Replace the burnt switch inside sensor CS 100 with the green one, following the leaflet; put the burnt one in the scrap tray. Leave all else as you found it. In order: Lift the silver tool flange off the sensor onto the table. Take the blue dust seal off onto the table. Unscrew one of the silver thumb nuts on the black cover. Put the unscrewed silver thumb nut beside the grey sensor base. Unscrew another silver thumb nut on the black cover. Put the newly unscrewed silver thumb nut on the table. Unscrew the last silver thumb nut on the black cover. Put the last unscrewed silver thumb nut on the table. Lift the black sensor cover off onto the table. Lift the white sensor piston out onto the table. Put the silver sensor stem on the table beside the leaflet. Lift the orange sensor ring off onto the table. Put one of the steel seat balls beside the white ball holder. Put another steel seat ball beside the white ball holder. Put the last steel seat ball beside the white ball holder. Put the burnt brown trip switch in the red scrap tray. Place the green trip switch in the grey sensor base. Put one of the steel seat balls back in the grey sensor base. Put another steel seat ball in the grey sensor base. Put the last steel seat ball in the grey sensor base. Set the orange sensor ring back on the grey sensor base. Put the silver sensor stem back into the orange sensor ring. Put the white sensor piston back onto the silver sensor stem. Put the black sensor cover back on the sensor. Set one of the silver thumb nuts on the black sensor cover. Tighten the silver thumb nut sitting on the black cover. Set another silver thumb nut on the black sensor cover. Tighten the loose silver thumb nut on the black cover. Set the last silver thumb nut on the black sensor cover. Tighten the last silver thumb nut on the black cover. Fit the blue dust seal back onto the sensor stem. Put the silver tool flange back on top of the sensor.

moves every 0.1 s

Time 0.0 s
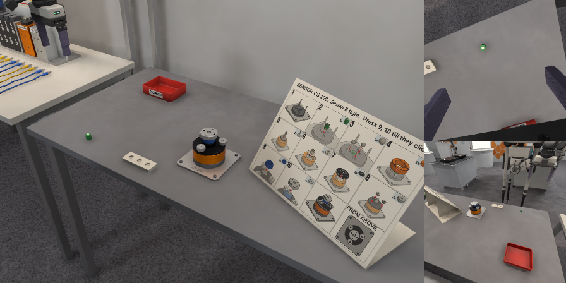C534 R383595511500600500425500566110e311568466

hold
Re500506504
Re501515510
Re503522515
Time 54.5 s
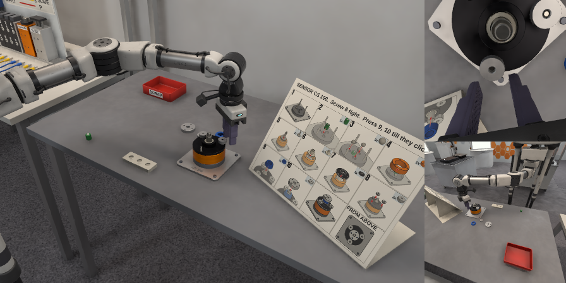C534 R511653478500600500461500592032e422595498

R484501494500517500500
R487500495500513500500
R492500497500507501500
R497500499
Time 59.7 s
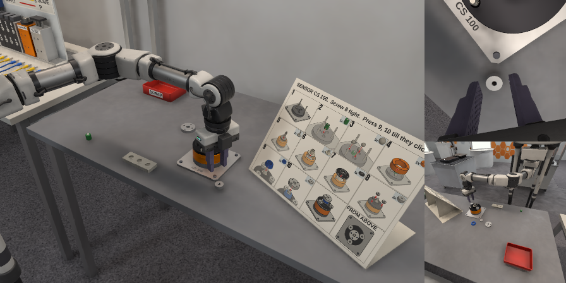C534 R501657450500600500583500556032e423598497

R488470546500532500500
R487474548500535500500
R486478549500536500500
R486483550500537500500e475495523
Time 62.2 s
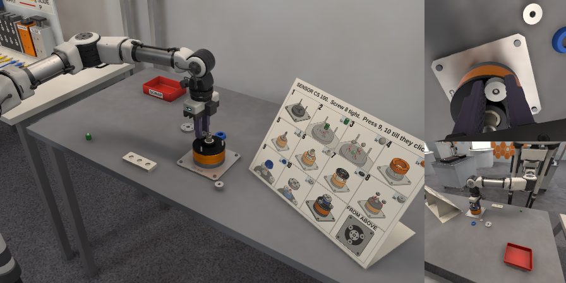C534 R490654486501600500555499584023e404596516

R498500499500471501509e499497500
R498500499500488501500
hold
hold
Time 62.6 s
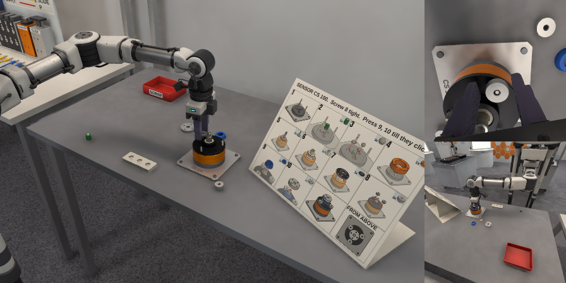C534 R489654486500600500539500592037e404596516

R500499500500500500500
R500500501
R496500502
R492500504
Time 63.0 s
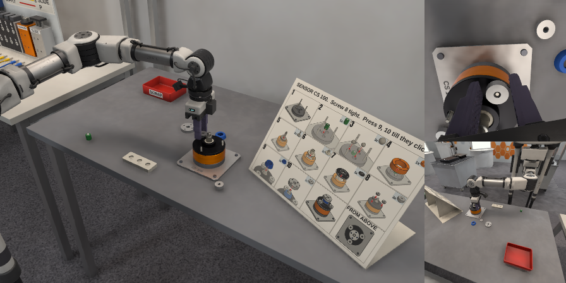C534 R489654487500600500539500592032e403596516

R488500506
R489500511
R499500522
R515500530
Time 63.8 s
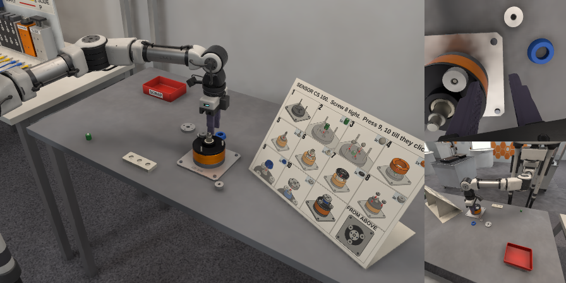C534 R499654493499600500539500592032e410597511

R490500497
R482499507
R475500510
R473500505
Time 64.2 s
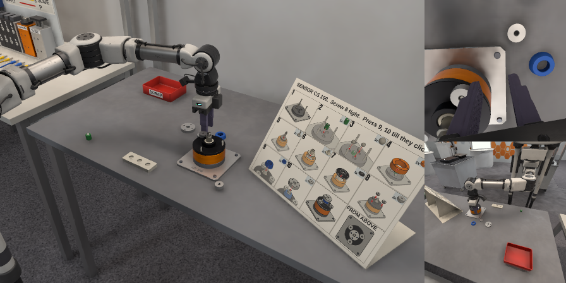C534 R492654496501600501538499592031e405597515

R484500506
R500500507e500498500
R521500500e517498487
R533500489e530501477
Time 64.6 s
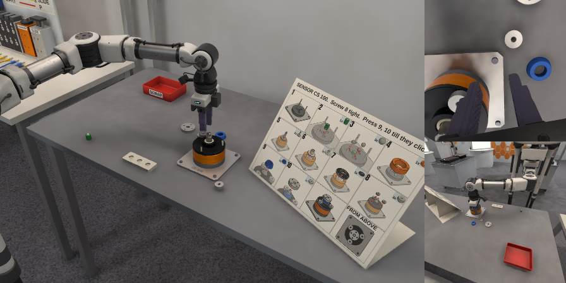C534 R493654497500600500539500592032e404596516

R524501482e525503481
R506500485e507501494
R490500497e493498506
R482499508e484497513
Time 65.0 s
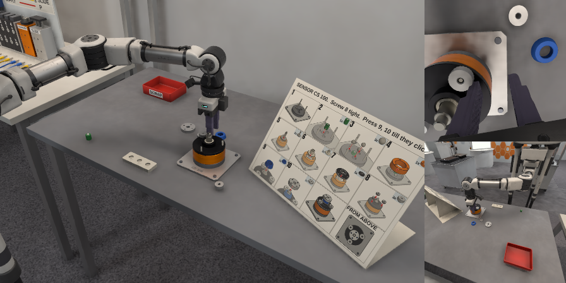C534 R497654493501600501538499592031e409597512

R475500511e477498517
R472500506e478499516
R484500506
R500501507
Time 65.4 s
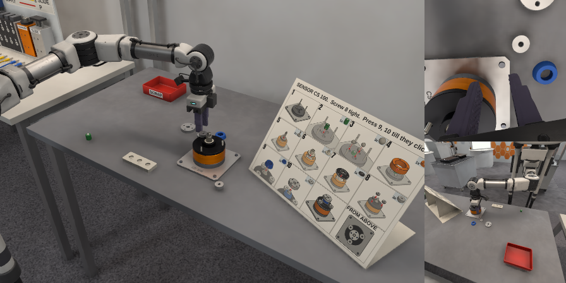C534 R490654496500600500539499592032e401596517

R520501501
R532501489
R524500482
R506500485
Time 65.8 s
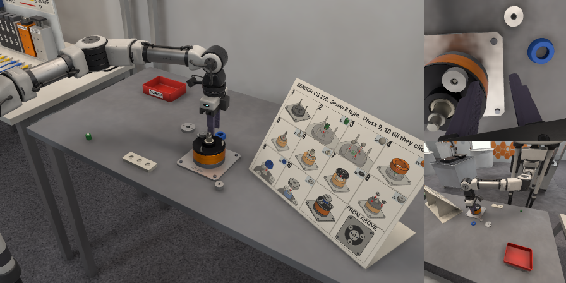C534 R499654493500600500539500592032e410597511

R490499498e490495507
R483499508
R475500511
R472500505
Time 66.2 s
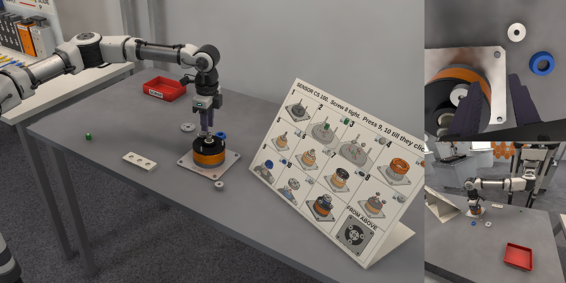C534 R494654495501600501538499592031e405596515

R483500506
R499500507
R521500501
R533501489e530501477
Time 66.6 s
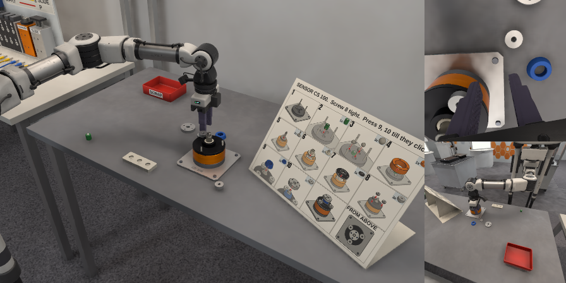C534 R495654496500600500539500592032e404597516

R524501482e524499481
R506500485e506498494
R490499497e493498506
R483499508e483497513
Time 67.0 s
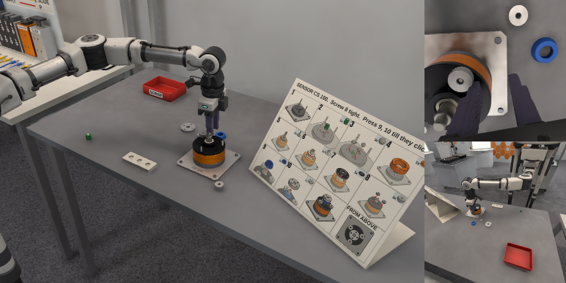C534 R498654492501600500539499592031e409597512

R475499511
R471500506
R483500506
R499500506
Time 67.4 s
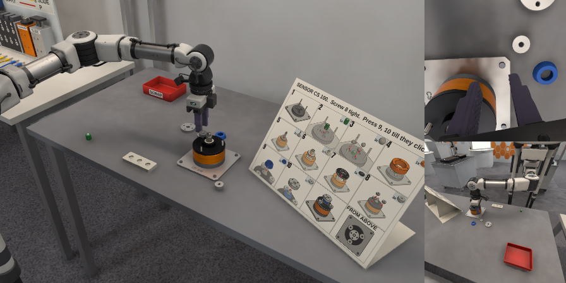C534 R489654496501600501538499592032e401596517

R521500501
R533500489
R524500482
R506500485
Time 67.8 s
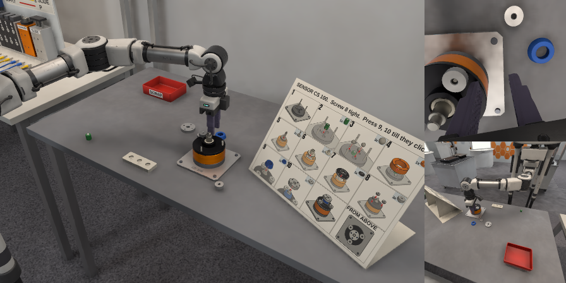C534 R499654492500600500539500592032e410597511

R490500498e490496507
R482500508
R474500511
R472501505
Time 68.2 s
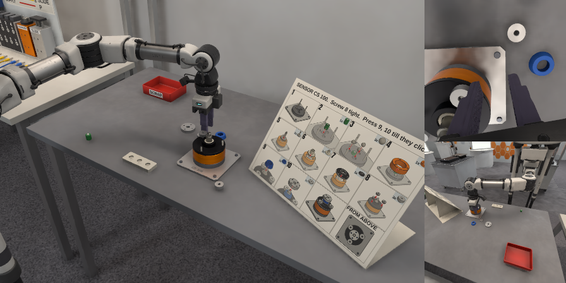C534 R494654495501600501538499592031e405596515

R484501505
R500501506
R520500501
R532500490e531501477
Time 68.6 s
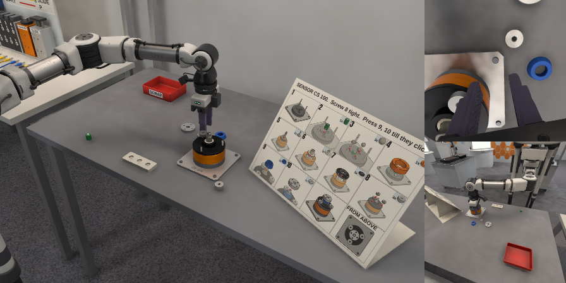C534 R494654496500600500539500592032e404597516

R524500483e524498481
R506500485
R490500497
R482500508
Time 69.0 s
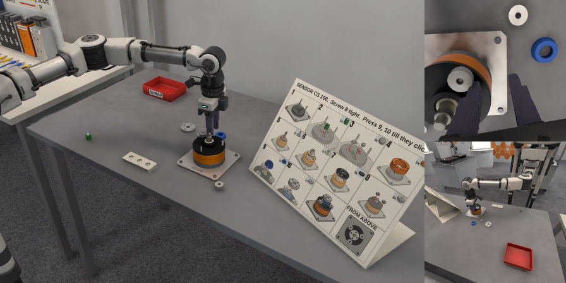C534 R498654492501600500539499592031e409597512

R474500511
R471500505
R484500505e486498509
R500501506e500499500
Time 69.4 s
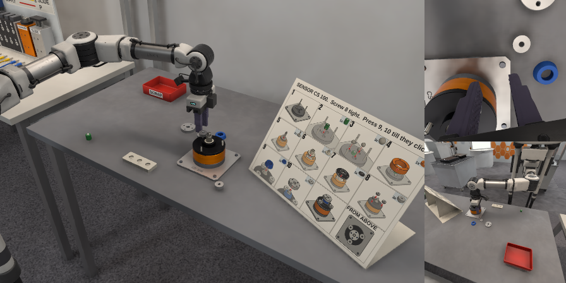C534 R490654496500600500539499592032e401597517

R520500501e519500487
R533500491e531503477
R527500488e525501480
hold
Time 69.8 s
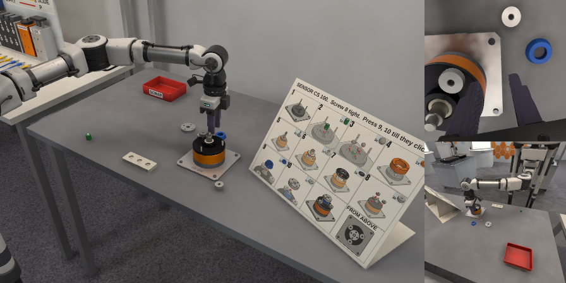C534 R499654494499600500539500592032e410597511

R501500500
hold
hold
hold
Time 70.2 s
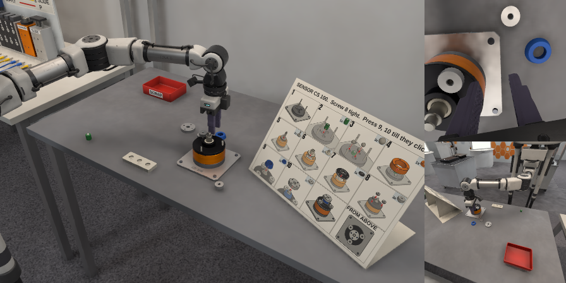C534 R499654494500600500539500592032e410597510

R498500495
R495500491
R489500498
R483500508
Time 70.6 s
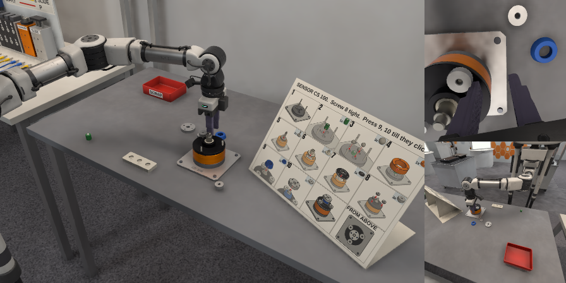C534 R498654493501600501538499592031e409597512

R475500511
R473500505e477498516
R484500506e487497509
R500500507e500498500
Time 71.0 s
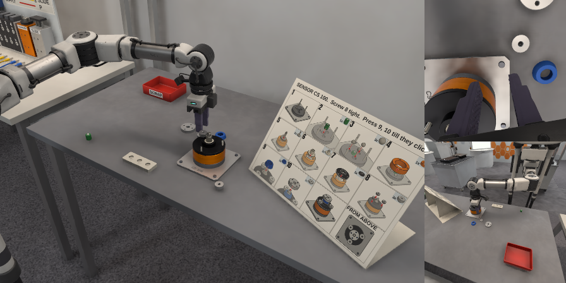C534 R490654496500600500539499592032e402596517

R520501501e519501487
R532501489e531502477
R524500482
R506500485
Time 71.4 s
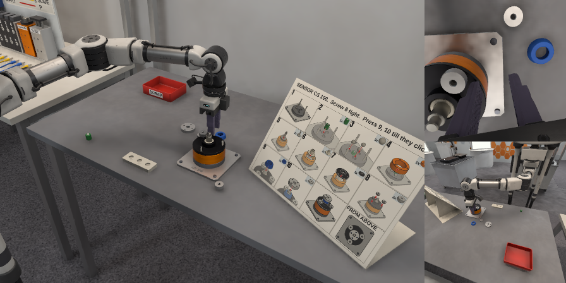C534 R499654493499600500539500592032e410597511

R490499498
R483500508
R475500511
R473500505
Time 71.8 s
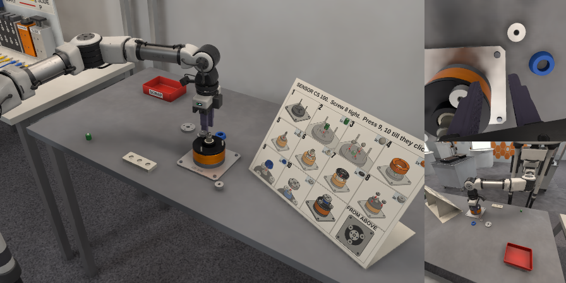C534 R492654496501600501538499592032e405597515

R484500506e487498509
R500501507e500497500
R520501501
R533500490
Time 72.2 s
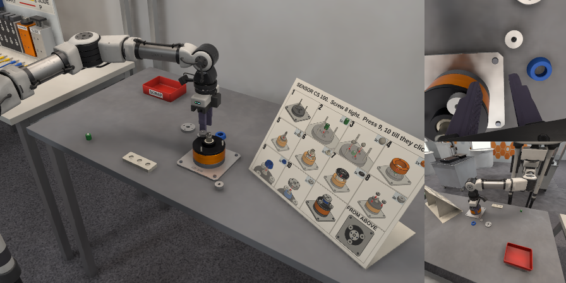C534 R494654496500600500539500592032e404596515

R525500482
R506500485
R489500497
R482499509
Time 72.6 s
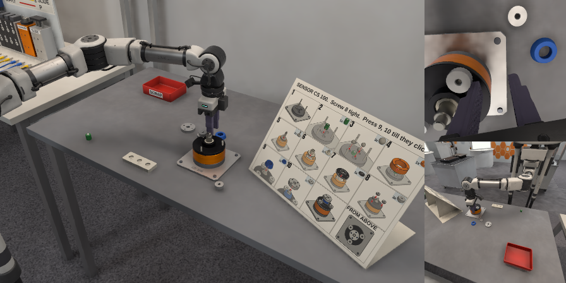C534 R497654493501600501538499592031e409597512

R475501510e477497517
R475500504e479496515
R486500505
R497500507499501500500
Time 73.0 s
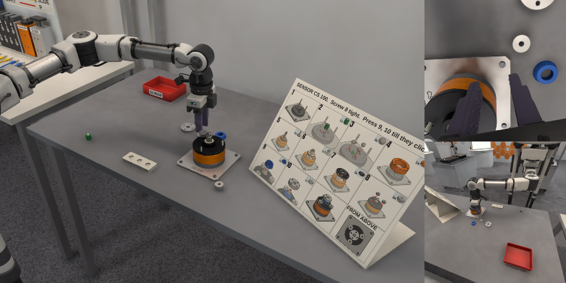C534 R489654496500600500539499592032e402596517

R497499502500504500500
R490498491500509500500
R487497482500515500500
R490499480500518501500
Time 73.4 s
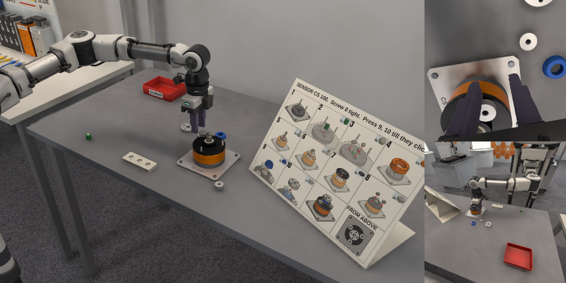C534 R486653492501600500552499586032e400596518

R501500482500520501500e505498496
R511501485500520500500
R514500489500517500500
R511500491500512500500
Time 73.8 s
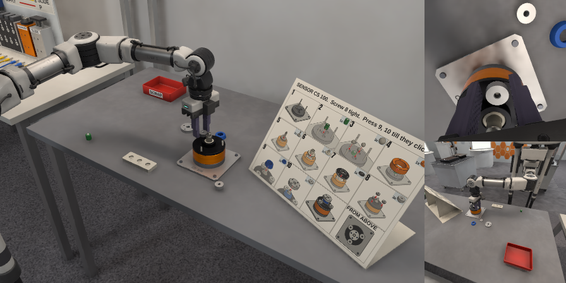C534 R489653487500600500570500571032e403596516

R505499495500507500500
R502500498
hold
R500500500500499500484
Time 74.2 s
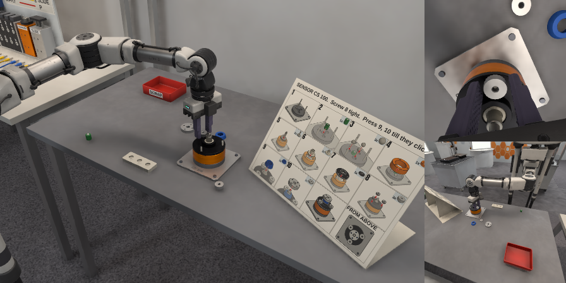C534 R491653486500600500574500567032e405597515

hold
hold
hold
hold
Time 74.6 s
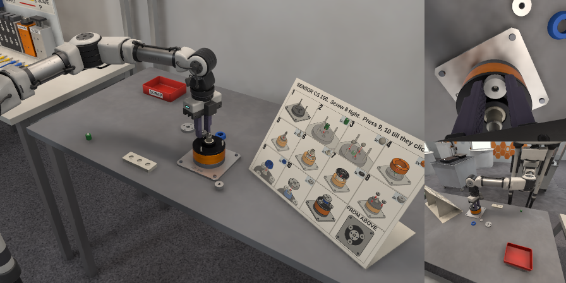C534 R491653486500600500574500567023e405597515

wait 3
R500498500500500500490
R500496500
R500496500
hold
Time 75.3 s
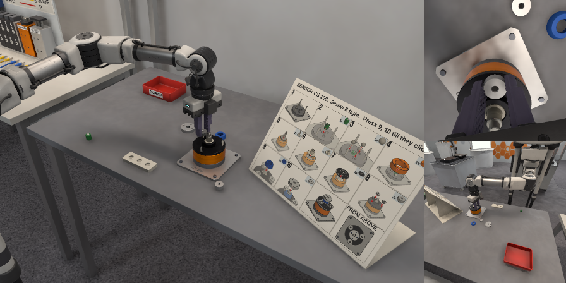C534 R491652486500600500574500567023e405596515

hold
hold
R500497500
R500493500
R500485500
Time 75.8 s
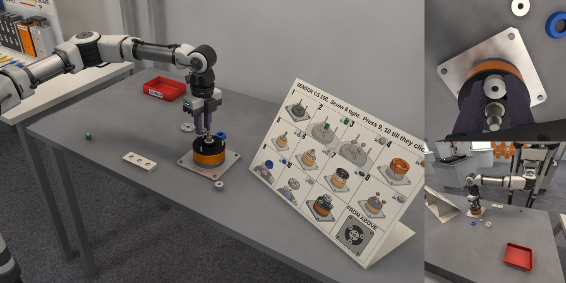C534 R491650486500600500574500567023e405596515

R497480499e497488500
R484486496500496500500e487488507
R469499493500492500500
R460514493500489500500
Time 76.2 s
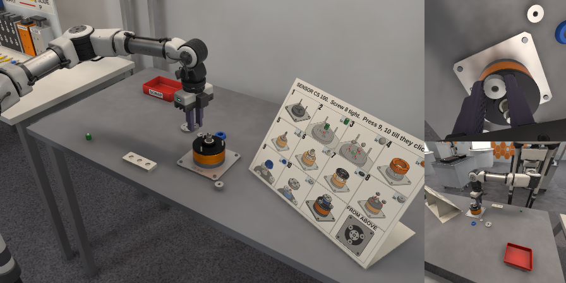C534 R483647484501600501569499572023e400592517

R458523492499488501500
R459531492499489501500
R463535492499490501500e475513514
R471537494500492500500e481513510
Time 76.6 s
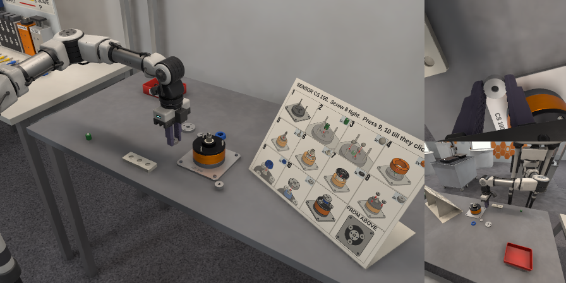C534 R467659481500600500557500582023e389597524

R480535496500494500500e487515507
R490529497e495513503
R497520499e499509501
R500512500
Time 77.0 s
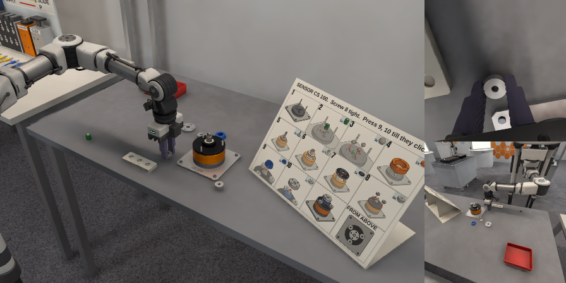C534 R463669480500600500554500584023e386602526

R500506500
hold
hold
R500500500
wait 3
R500500500500500500514
R500500500500500500509
hold
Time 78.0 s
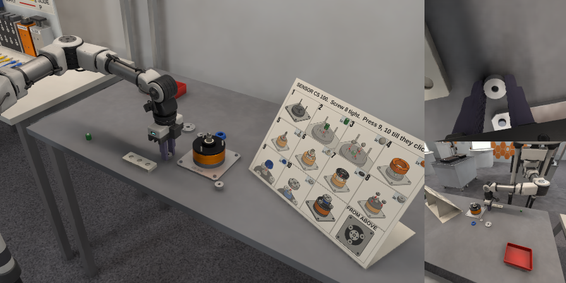C534 R463670480500600500554500584023e386602526

hold
hold
hold
hold
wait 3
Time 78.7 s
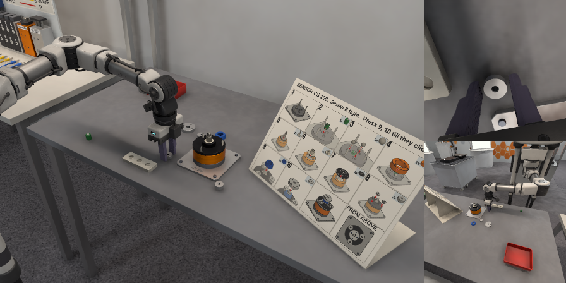C534 R463670480500600500554500584032e386602526

R500493500500500500522
R502485500500498500500
R509472499500487500500
R519464498500473500500e514479492
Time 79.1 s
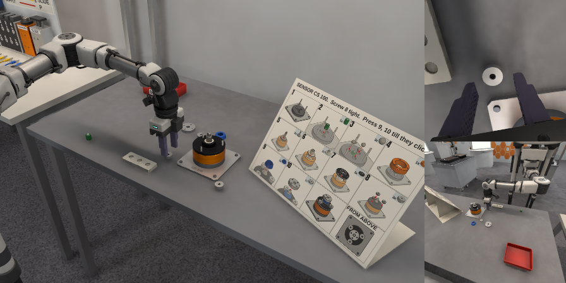C534 R465662480500600500545500590049e387600526

R531462496500457500500e525478486
R539465496500446500500e532480481
R543471495500440500500e534482478
R544477495500438500500e533484476
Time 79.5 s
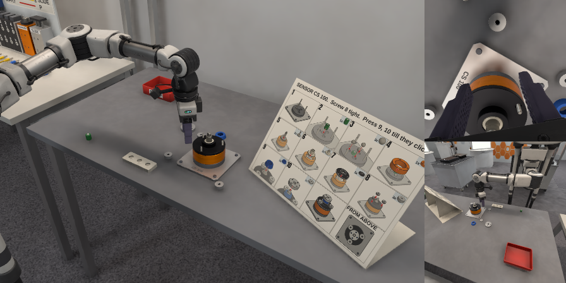C534 R479650479500600500482500598054e398592519

R543483495500437500500e534489474
R541492495500441500500e530494475
R528509497500460499500e522501483
R514525499500480499500
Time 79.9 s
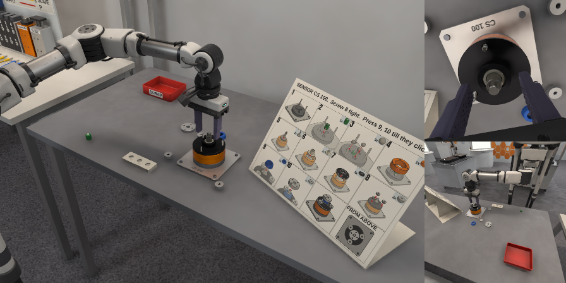C534 R495649477500600500418500557054e410589509

R503527500
R501518500500498500460
R500508500500500500460
R500503500500500500460
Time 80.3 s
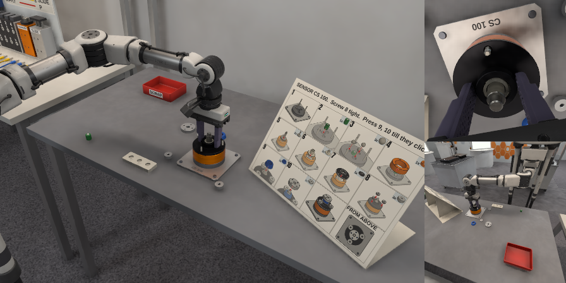C534 R495655477499600500416500554044e411593509

R499500500500501499460
R500500500500501500490
R500500500500500500490
R500500500500500500490
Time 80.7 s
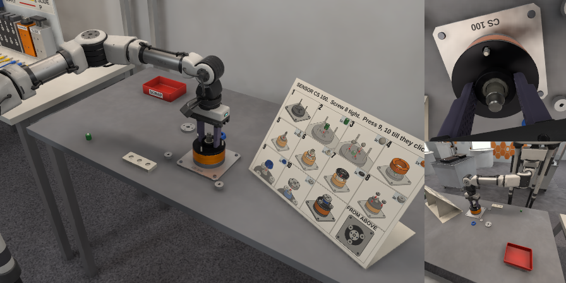C534 R495655477500600500416500554043e411593509

hold
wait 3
R500497500
R500492500
R500482500
